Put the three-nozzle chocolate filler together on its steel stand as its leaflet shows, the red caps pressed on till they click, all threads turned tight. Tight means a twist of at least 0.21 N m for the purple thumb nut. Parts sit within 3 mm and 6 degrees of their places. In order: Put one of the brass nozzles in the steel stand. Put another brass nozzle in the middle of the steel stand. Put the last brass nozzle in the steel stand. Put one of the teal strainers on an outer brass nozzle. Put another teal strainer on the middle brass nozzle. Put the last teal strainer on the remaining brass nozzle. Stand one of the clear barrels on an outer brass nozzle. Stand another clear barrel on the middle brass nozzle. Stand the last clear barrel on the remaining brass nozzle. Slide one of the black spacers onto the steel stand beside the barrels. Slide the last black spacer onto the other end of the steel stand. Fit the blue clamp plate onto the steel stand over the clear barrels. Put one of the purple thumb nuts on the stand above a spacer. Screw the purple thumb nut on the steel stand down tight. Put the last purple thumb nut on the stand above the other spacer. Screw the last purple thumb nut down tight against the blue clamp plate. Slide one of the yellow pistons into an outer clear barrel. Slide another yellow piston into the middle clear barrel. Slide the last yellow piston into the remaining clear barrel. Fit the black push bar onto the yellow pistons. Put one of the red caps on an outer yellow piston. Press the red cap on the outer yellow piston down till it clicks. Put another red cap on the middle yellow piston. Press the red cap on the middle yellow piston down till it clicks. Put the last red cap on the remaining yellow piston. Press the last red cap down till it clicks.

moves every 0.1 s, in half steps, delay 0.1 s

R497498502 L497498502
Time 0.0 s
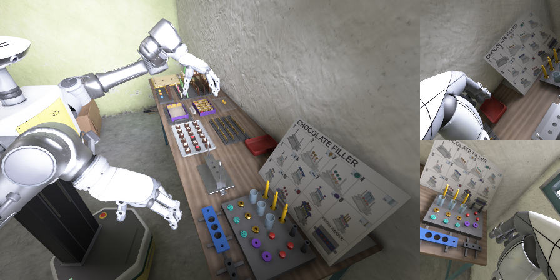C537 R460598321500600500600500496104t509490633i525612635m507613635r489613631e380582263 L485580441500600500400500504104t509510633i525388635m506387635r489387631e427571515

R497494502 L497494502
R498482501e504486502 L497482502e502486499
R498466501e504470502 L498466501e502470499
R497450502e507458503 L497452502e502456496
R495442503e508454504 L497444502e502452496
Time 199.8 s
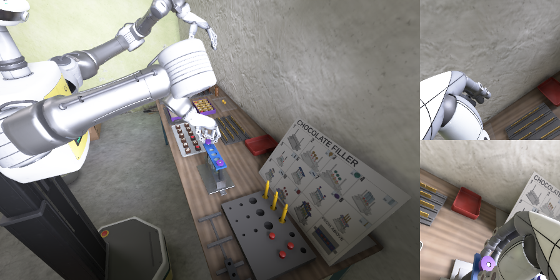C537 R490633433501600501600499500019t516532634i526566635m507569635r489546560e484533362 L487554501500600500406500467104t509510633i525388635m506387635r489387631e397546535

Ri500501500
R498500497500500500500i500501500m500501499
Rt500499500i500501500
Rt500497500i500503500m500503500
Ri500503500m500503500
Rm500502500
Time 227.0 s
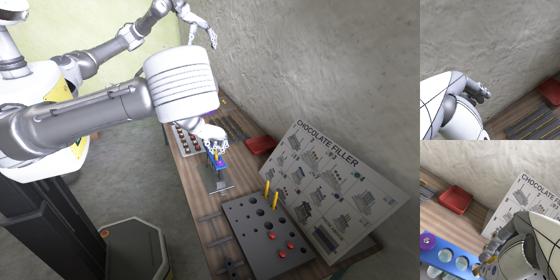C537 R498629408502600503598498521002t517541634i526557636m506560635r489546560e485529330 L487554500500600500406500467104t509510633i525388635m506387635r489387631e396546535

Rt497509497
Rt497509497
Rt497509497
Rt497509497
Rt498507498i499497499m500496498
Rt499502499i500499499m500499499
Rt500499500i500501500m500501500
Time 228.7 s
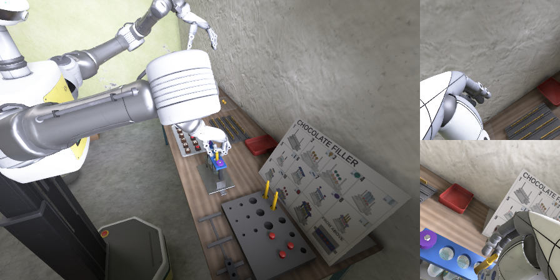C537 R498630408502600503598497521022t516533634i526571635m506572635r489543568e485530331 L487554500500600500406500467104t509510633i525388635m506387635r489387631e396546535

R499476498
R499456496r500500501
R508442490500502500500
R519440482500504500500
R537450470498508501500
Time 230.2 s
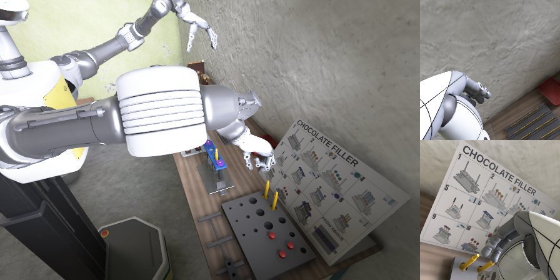C537 R535626380500600501600500496022t515532634i526570636m506570635r489543571e481530310 L487554500500600500406500467104t509510633i525388635m506387635r489387631e396546535

R561546451499514498500
R546540464499510498500
R529532478499506498500
R512516489
hold
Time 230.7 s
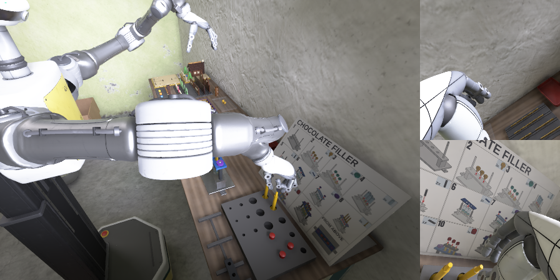C537 R549636369500600500599500486022t515532634i526570636m506570635r489543571e483539310 L487554500500600500406500467104t509510633i525388635m506387635r489387631e396546535

hold
hold
hold
hold
R497498502
R497498502
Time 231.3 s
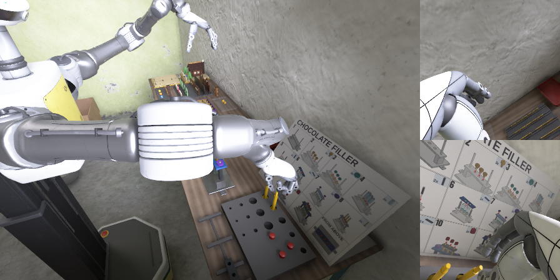C537 R550638368500600499599500485022t515532634i526570636m506570635r489543571e483540310 L487554500500600500406500467104t509510633i525388635m506387635r489387631e396546535

hold
hold
R497504499
R497512499
R497520499
R499524498
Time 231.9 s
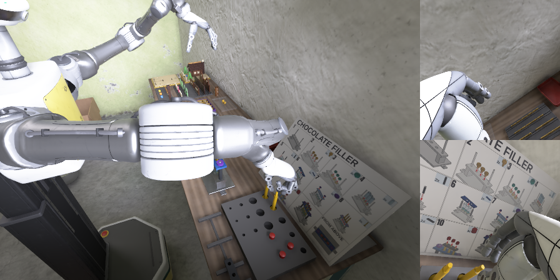C537 R550638369500600499599500485022t515532634i526570636m506570635r489543571e484541311 L487554500500600500406500467104t509510633i525388635m506387635r489387631e396546535

R497528499
R497526499
R497524499e507514517
R499520498
R497514499
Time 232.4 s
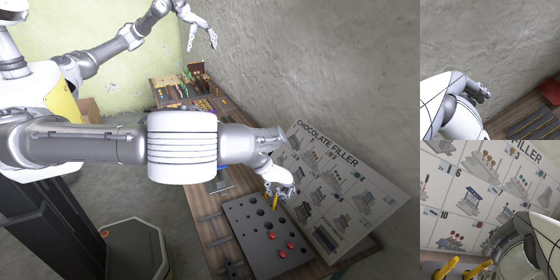C537 R550646369500600500599500485022t515532634i526570636m506570635r489543571e485544313 L487554500500600500406500467104t509510633i525388635m506387635r489387631e396546535

R497508499
hold
hold
Rt500502500i500497500m500499500
Rt501505500i500494500m500495500
Ri500494500
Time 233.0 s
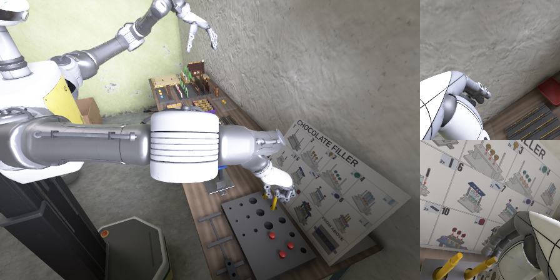C537 R550648369500600499599500485021t515532634i526569636m506570635r489543571e485545314 L487554500500600500406500467104t509510633i525388635m506387635r489387631e396546535

Rt501504500i500493499m500495500
Rt501504500i500494499m500495500
Rt501504500i500494500m500495500
Rt501504500m500495500
Rt500499500i499501500m500495500
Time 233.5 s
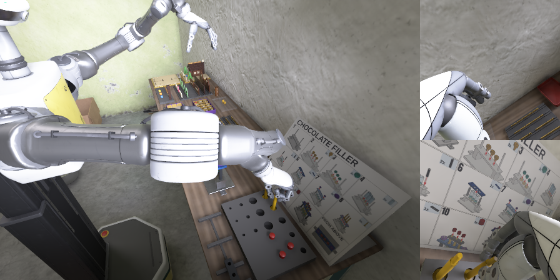C537 R550648369500600499599500485006t516538634i526560635m506562635r489543571e485545314 L487554500500600500406500467104t509510633i525388635m506387635r489387631e396546535

R497500499m500495500
Rt501505499i499496499m500499499
Rt501512497i499493498m500499498r500501498
Rt501511497r500500497
Rt501511497i499493498m500497498r500500497
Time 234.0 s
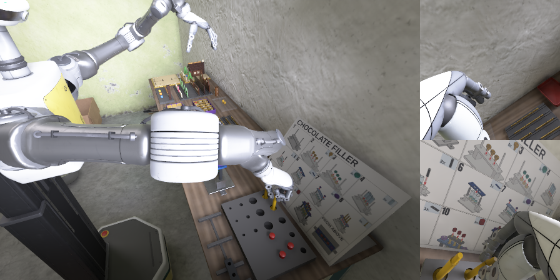C537 R550648369500600499599500485004t516538635i526559636m506558635r489543571e485545314 L487554500500600500406500467104t509510633i525388635m506387635r489387631e396546535

R497496499t501511497r500500497
R497492499t501510497r500500497
R497472499t501510497i498492497m500497499r500500497
R497448499t501510497i497492497r500501497
R497428499
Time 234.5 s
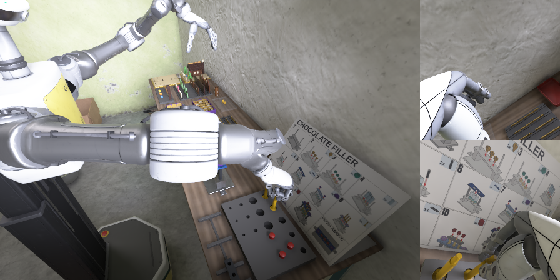C537 R550646369500600499599500485002t517541634i527559636m507558634r489543566e485544313 L487554500500600500406500467104t509510633i525388635m506387635r489387631e396546535

R494420502t501510497r500501497
R479422515500496500500
R463426530500492500500t501511496i498491497r500501497
R442432547500490500500t501512496
R431434555500488500500t501513495i498490496r500501499
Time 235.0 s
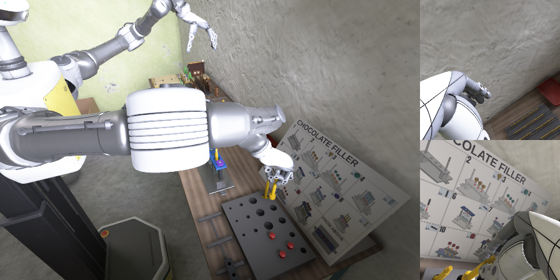C537 R546628372501600500599499488002t517540634i526559636m507558634r489545562e481534309 L487554500500600500406500467104t509510633i525388635m506387635r489387631e396546535

R424438562500486500500t501514495m500496498r500501499e492458517
R422442563500486500500t502514495i497489496e493460522
R419446565500486500500t502514495e495464528
R419450565500484500500t502514496e495468532
R418452568500484500500
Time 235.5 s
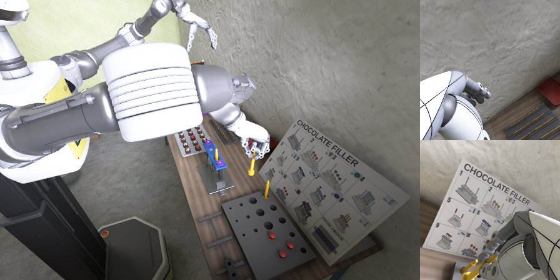C537 R528613388502600500600498500001t517541634i527558636m507558634r489546560e479523312 L487554500500600500406500467104t509510633i525388635m506387635r489387631e396546535

R415456568500484500500
R415460568500486500500
R415462568500484500500
R417470566500484500500
R424478562500486500500t502514495i496488495m500496499e497478560
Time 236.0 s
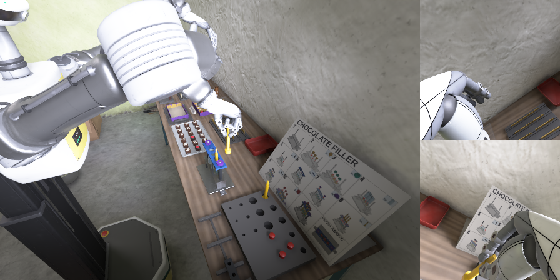C537 R507602405503600500599497513001t517541634i527558636m507558634r489546560e478515322 L487554500500600500406500467104t509510633i525388635m506387635r489387631e396546535

R443496544500490500500
R463512528500492500500
R482540510
R496560501
R499564496
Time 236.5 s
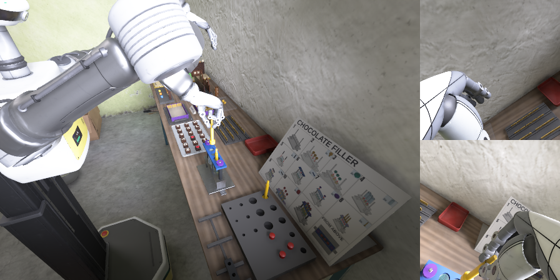C537 R495603416504600500598496522001t517541635i526558636m507557635r489546560e478513333 L486554501500600500406500467104t509510633i525388635m506387635r489387631e396546535

R499550498
R498528497
hold
R498498497
hold
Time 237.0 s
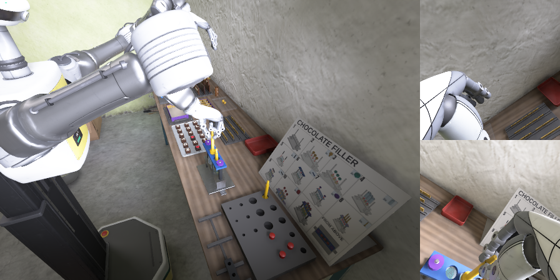C537 R495614416503600500598497522001t517541635i526558636m507557635r489546560e481519336 L487554501500600500406500467104t509510633i525388635m506387635r489387631e396546535

hold
hold
hold
R499498496
Rm500498499
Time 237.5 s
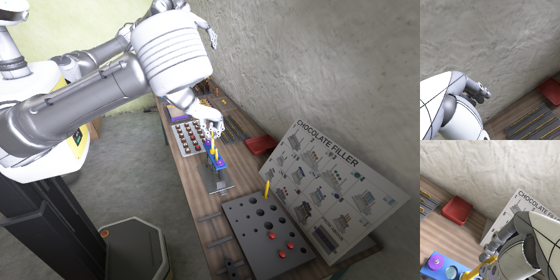C537 R495614416503600500598497522001t517541635i526558636m507557635r489546560e481519336 L487554500500600500406500467104t509510633i525388635m506387635r489387631e396546535

hold
hold
R499500498502500499500
R499500498502500496500
R499498496504500495500
R499498496
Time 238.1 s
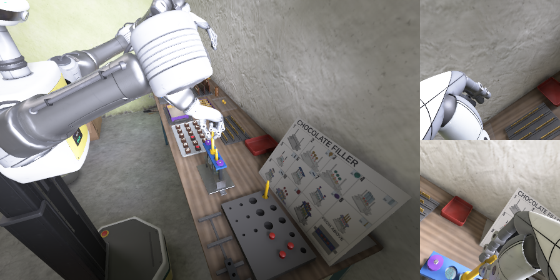C537 R495614416504600501598496522001t517541634i526558636m507558635r489546560e481519336 L487554500500600500406500467104t509510633i525388635m506387635r489387631e396546535

R499502496
R499508498502500499500
R499510498
R499510498
R498510497
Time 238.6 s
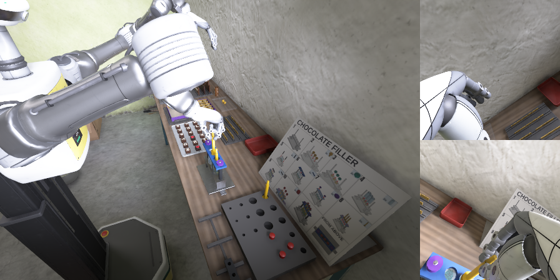C537 R496615416506600503597494522001t517541634i526558636m507558635r489546560e482520336 L487554500500600500406500467104t509510633i525388635m506387635r489387631e396546535

R498510497
R498508497
R499506498
R499504498
hold
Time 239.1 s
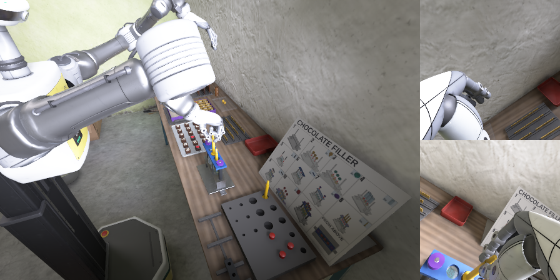C537 R496618416506600503597494522001t517541634i526558636m507558635r489546560e483522337 L487554500500600500406500467104t509510633i525388635m506387635r489387631e396546535

hold
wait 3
R496504498
R494512499
R494522499
R496528498
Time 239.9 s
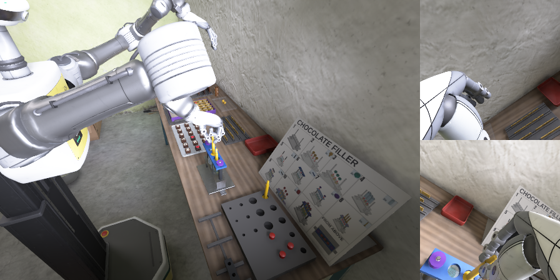C537 R495620416506600503597494522001t517541634i526558636m507558635r489546560e483523337 L487554500500600500406500467104t509510633i525388635m506387635r489387631e396546535

R498530497
R499530498e506518515
R499526498
R496522498
R498516497
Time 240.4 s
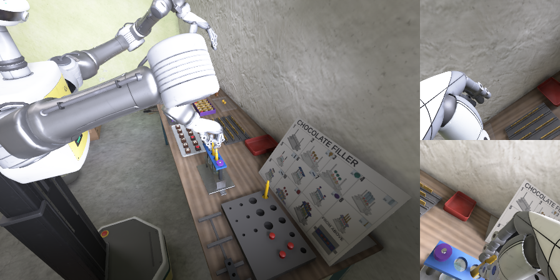C537 R495627416506600503597494522001t517541634i526558636m507558635r489546560e485527340 L487554500500600500406500467104t509510633i525388635m506387635r489387631e396546535

R498510497
R499504498
hold
hold
hold
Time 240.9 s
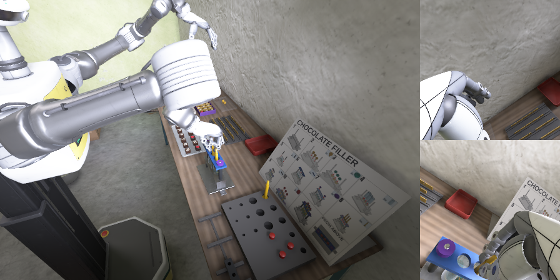C537 R495630416506600503597494522001t517541634i526558636m507558635r489546560e485529341 L487554500500600500406500467104t509510633i525388635m506387635r489387631e396546535

Rt502507498i499493498m500499500
Rt500501500i500499500m500499500
Rt500499500i500501500m500501500
hold
Rt500499500i499501500m500502500
Rm500502500
